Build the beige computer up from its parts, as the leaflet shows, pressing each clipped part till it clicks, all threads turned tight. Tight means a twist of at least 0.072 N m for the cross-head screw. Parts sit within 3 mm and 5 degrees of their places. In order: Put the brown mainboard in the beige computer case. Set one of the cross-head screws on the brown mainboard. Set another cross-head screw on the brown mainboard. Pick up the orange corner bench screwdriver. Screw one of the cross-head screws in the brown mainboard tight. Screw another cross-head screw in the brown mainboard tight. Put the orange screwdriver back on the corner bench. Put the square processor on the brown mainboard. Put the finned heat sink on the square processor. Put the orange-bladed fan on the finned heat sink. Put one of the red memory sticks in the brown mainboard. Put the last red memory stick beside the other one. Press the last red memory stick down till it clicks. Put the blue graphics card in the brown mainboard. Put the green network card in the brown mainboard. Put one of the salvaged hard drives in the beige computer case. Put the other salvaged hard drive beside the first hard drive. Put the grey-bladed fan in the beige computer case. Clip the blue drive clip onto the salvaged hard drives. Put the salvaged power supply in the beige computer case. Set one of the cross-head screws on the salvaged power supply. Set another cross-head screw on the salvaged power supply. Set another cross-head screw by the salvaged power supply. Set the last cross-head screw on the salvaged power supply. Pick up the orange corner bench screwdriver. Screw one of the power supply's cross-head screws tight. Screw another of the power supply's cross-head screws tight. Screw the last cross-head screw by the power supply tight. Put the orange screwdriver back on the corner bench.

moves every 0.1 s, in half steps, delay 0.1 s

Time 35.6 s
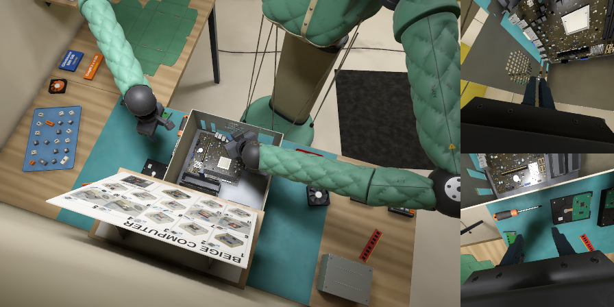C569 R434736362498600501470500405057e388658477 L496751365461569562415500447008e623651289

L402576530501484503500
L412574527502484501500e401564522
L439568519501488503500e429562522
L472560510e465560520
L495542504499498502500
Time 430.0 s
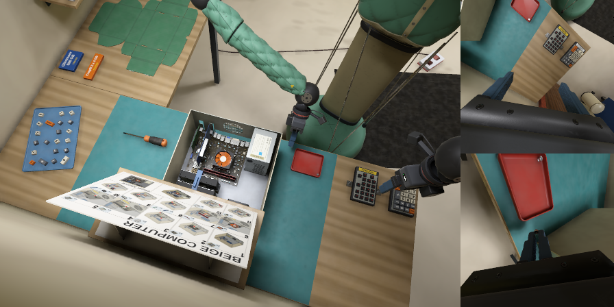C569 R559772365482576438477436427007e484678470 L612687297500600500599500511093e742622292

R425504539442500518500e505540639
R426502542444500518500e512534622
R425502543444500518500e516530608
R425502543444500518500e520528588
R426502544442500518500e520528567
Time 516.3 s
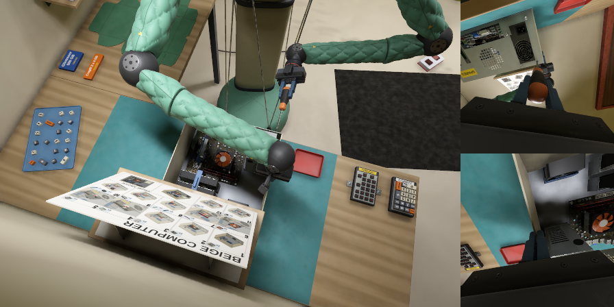C569 R535747321500600500404500529003e430680393 L553745402471500404580445476028e690715448

L495498497466500393500
L495496497479500428500
L495496497490502469500
L498496496497502493500
hold
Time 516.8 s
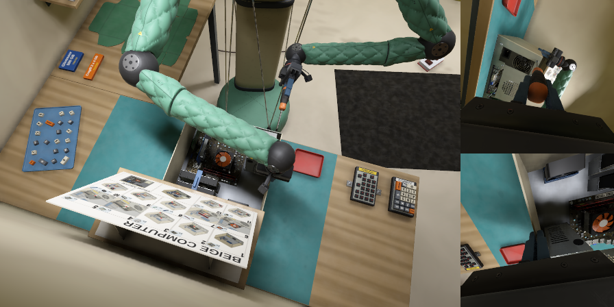C569 R535747321500600500404500529003e430680393 L553745402471500404522403494028e688712442

L497498498
L496498502500500510500e498498492
L499496509508500524500
L499496512517500557500
L500496510525502587500e509508526
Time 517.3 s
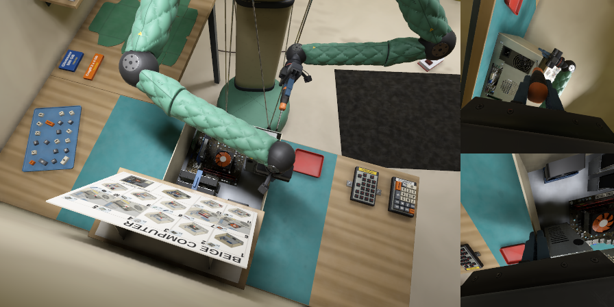C569 R535747321500600500404500529003e430680393 L553745402471500404529405491028e689712442

L500498507529500604500e508510524
L499496504531500608500
L498498503534500607500e505510528
L499498502534500610500
L499498502532500609500e505510525
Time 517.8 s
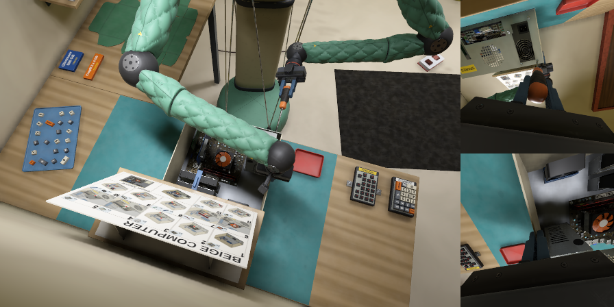C569 R535747321500600500404500529003e430680393 L553745403471500404591468472028e691716450

L501498503531500611500
L499496502531500608500e503510521
L499498504532500609500
L498498503532500609500e503510521
L499498502533500612500
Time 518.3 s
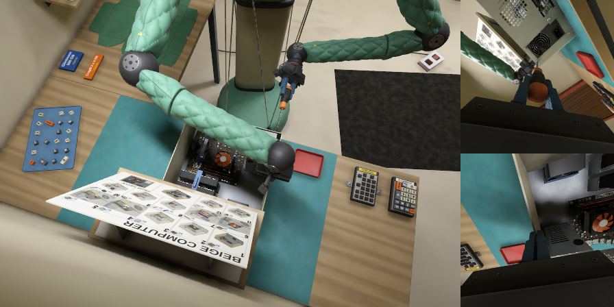C569 R535747321500600500404500529003e430680393 L554745403471500404573565478028e692719459

L499498502533500612500e500510522
L498498503532500609500
L498498503532500609500e500508522
L498498503531500608500
L498498503532500606500e500508522
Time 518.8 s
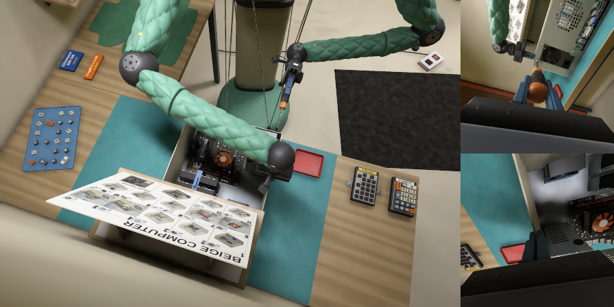C569 R535747321500600500404500529003e430680393 L554745403471500404482598506028e692722466

L498498503532502609500
L498496503532502609500e500510522
L498498503533500612500
L498498503532500609500e495512521
L498498503532500609500
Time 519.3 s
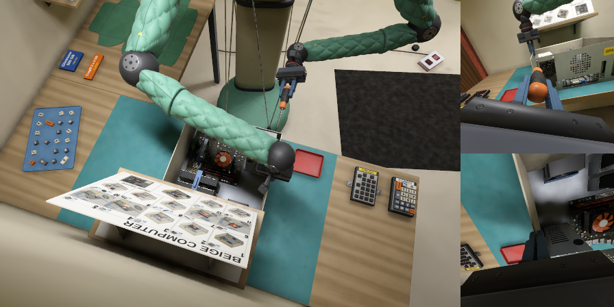C569 R535747321500600500404500529003e430681393 L554745403471500404410534528028e692726474

L496498502532500606500e497508519
L498498503522500575500
L498496503508500532500
L498496503
hold
